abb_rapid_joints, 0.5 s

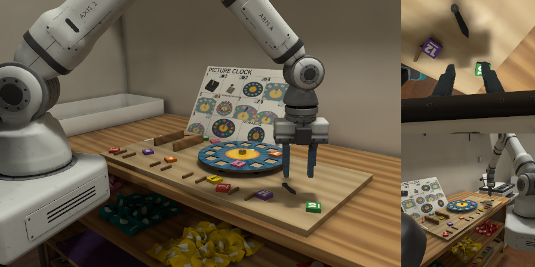R joints 61 42 97 1 41 -80, 337 -496 893, 1 0 -100, 32 -95 0, 42. Torso joints 533. Base. Camera -443 -612 1201, 88 40 -27, 41 -91 -3
MoveAbsJ [61.0,42.4,97.0,0.5,40.5,-80.0], vmax, fine, tool0;
g_MoveTo 42.0;
Set_torso [532.8];
Set_base [0.0,0.0,0.0];

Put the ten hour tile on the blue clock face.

MoveAbsJ [65.2,48.7,91.5,0.4,39.4,-72.1], vmax, fine, tool0;
